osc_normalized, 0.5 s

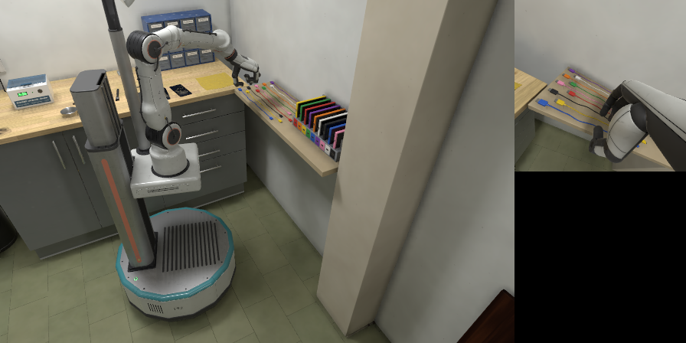R 470 354 999, 1 9 -100, 98 18 2, 13, tips 24 42 154, 24 91 157, 9 62 105, -14 57 94, -30 55 85. Base. Camera 232 -1282 1728, 14 78 -61, 98 -18 -1

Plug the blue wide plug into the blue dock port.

[-0.107, 0.516, -0.250, 0.050, -0.015, 0.088, 0.79, 0.000, 0.000, 0.000, 0.000, 0.000, 0.000, 0.000, 0.000, 0.000, 0.000, 0.000, 0.000, 0.000, 0.000, 0.000, 0.000, 0.000, 0.000]
